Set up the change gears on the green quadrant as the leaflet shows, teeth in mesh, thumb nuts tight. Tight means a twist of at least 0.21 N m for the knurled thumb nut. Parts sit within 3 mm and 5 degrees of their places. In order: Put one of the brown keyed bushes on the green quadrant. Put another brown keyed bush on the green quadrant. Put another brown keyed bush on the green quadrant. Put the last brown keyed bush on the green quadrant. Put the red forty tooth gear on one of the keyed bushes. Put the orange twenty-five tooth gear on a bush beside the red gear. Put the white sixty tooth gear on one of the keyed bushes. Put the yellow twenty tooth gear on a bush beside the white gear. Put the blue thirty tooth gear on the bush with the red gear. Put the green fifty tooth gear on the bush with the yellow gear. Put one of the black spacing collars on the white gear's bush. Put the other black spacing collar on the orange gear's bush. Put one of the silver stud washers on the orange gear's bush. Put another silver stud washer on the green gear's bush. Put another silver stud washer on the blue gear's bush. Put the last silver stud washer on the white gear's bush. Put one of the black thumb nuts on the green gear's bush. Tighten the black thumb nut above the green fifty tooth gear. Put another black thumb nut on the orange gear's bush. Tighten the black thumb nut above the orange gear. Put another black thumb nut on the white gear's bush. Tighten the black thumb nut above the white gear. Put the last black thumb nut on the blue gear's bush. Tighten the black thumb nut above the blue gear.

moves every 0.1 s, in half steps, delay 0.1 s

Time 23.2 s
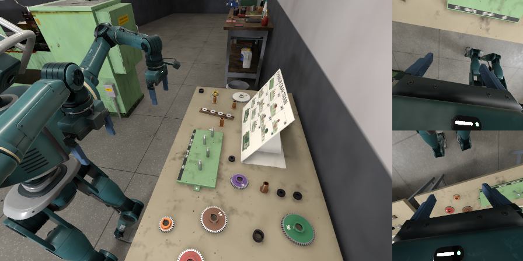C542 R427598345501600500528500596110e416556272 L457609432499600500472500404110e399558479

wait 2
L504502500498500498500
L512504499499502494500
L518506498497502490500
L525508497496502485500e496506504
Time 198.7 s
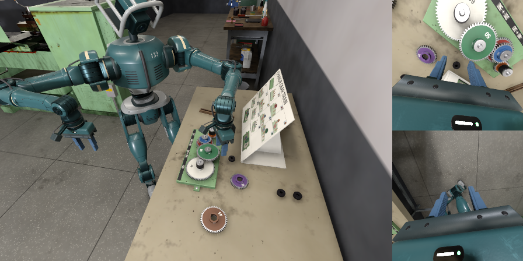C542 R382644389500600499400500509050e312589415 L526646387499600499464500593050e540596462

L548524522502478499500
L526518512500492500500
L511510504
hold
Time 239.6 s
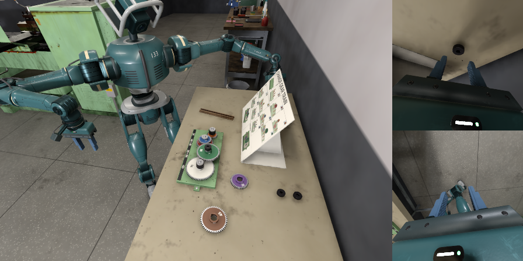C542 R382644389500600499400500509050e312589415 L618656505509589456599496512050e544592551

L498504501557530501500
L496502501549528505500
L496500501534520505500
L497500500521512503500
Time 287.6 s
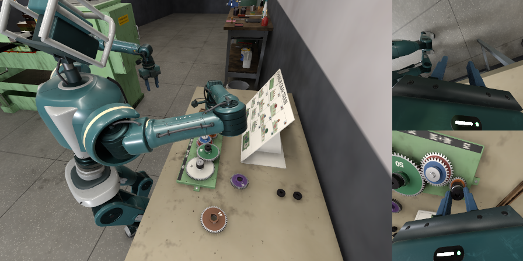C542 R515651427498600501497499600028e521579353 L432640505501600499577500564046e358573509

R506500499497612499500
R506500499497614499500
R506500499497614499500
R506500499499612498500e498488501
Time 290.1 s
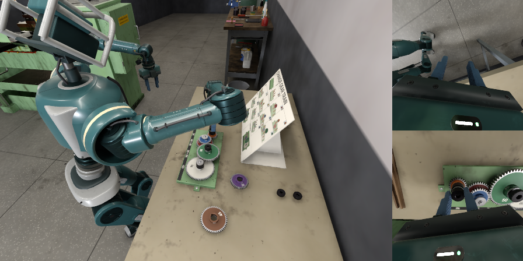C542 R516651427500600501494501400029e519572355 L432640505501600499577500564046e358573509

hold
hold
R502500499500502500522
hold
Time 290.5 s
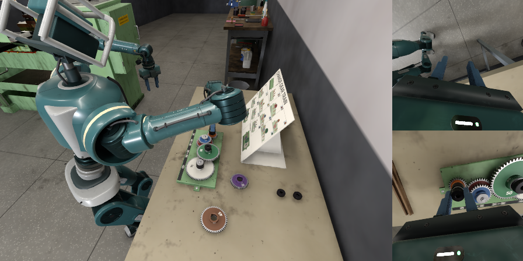C542 R516651427500600502486502401028e519572355 L432640505501600499577500564046e358573509

hold
hold
hold
hold
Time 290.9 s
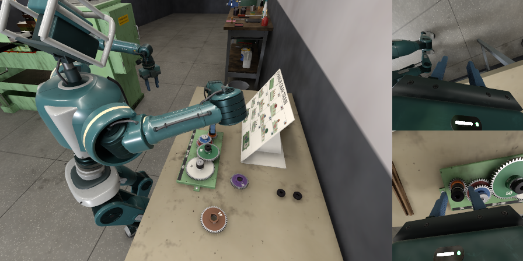C542 R516651426500600501485501401050e519572355 L432640505501600499577500564046e358573509

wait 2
R500480500
R503462494500496500500
R524460467500474500500e498482461
R544470437500452500500
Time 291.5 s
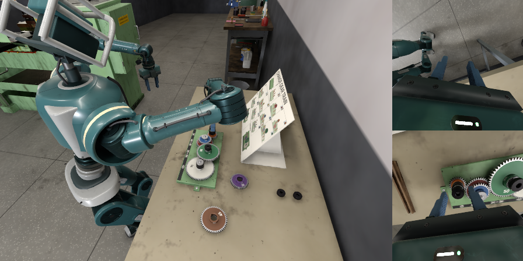C542 R517646425500600502489502401050e519569351 L432640505501600499577500564046e358573509

R555484415500438500500
R557496405499430498500
R552500401497426499500
R549500400497426499500
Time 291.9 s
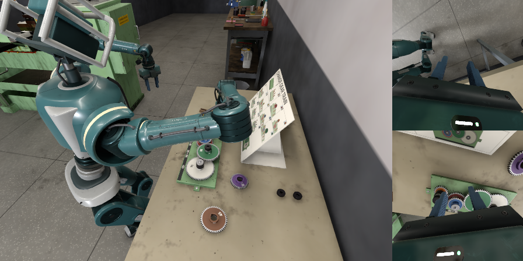C542 R529643406501600502536501407050e518573330 L432640505501600499577500564046e358573509

R549500400500426500500
R548500398500426500500e474524415
R548500398499426498500e471518427
R550500402499426498500
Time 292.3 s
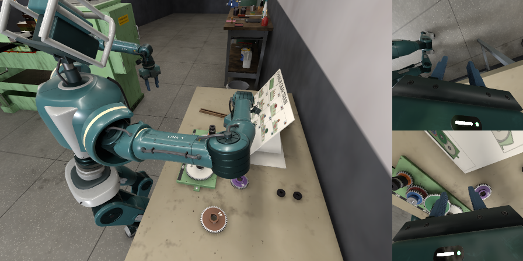C542 R540643384500600502580501441050e513578311 L432639505501600499577500564046e358573509

R556500403497424499500
R560500408498424501500
R567502413500424500500
R576502420499424498500
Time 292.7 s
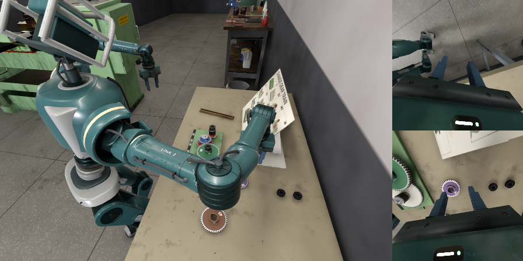C542 R552643363500600501600500493050e507584301 L432640505501600499577500564046e357573509

R585502433499426498500
R588508448497430499500
R571534468499450498500e523492535
R550558483499472498500
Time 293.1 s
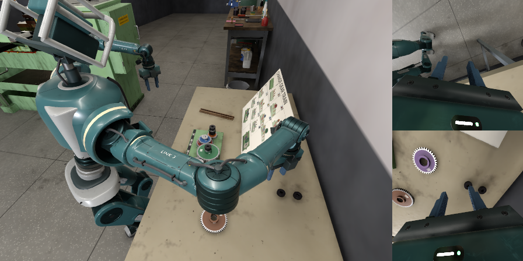C542 R570645349500600501590499544050e510583306 L432640505501600499577500564046e358573509

R529552491499488498500
R514534497
R505516502
hold
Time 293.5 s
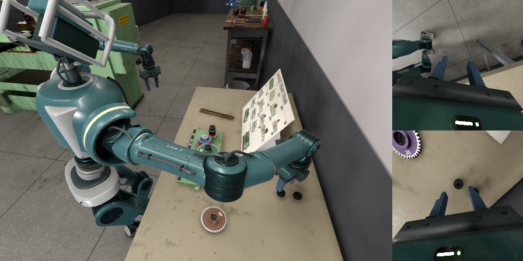C542 R576654347500600501586499552050e512584309 L432640505501600499577500564046e358573509

hold
hold
hold
R500514500
R501532502
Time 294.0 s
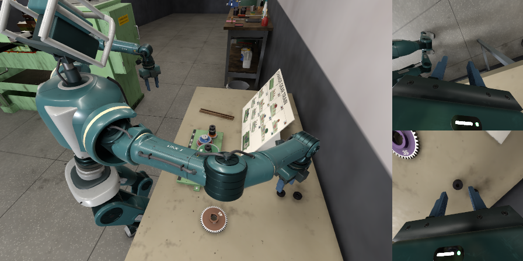C542 R576655347501600501586499552050e512585309 L432640505501600499577500564046e358573509

R501550502
R501556502
R501544502
R501526502
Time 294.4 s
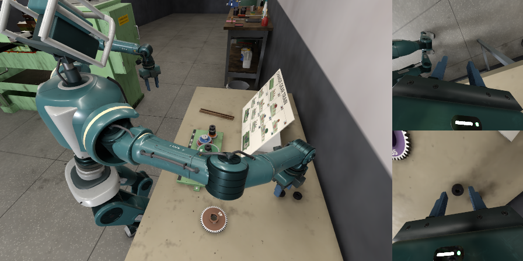C542 R576666347500600501586499552050e514588312 L432640505501600499577500564046e358573509

R498512501
hold
hold
R502500499500500500460
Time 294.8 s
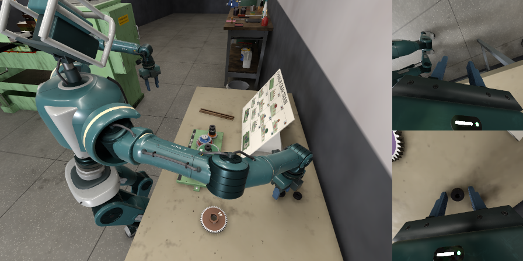C542 R576668348501600501586499552050e514588312 L432640505501600499577500564046e358573509

R502500499500500500460
R500500500500500500460
R500500500500500500460
hold
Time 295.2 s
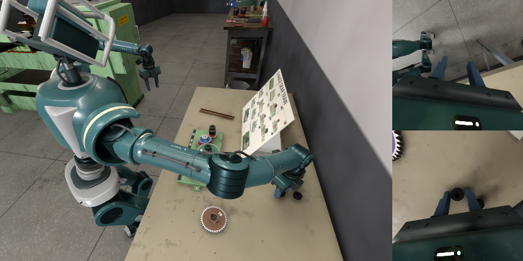C542 R576668348501600501586499552029e514588312 L432640505501600499577500564046e358573509

R500500500
hold
hold
R500480500
R498456501500498500500
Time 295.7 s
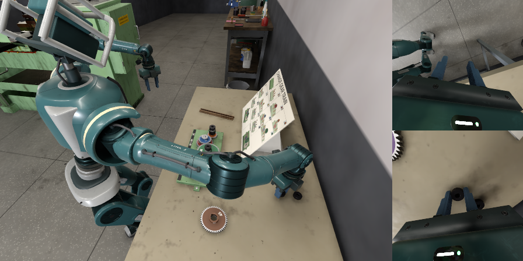C542 R576667348501600501586499552028e514588312 L432640505501600499577500564046e358573509

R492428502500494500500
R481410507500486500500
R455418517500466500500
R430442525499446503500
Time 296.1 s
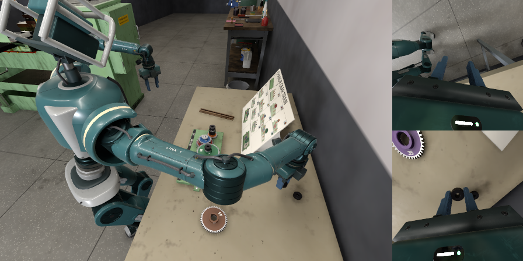C542 R571649349501600501578498563028e510584305 L432640505501600499577500564046e358573509

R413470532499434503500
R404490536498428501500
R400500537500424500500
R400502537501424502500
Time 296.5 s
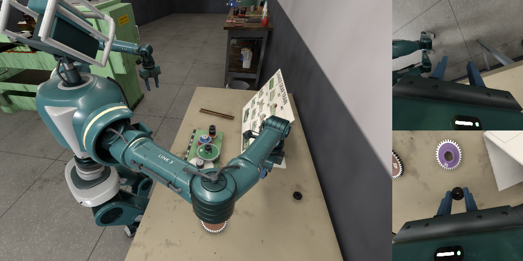C542 R551645357502600501535499594015e504587297 L432640505501600499577500564046e358573509

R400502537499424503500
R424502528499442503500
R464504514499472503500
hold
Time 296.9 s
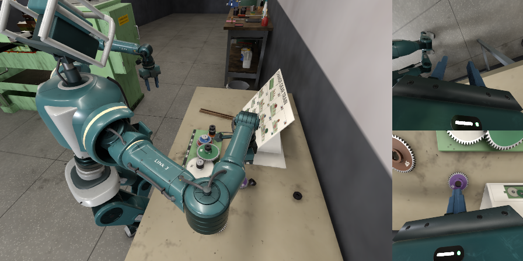C542 R536646362501600500495500600000e502588295 L432640505501600499577500564046e358573509

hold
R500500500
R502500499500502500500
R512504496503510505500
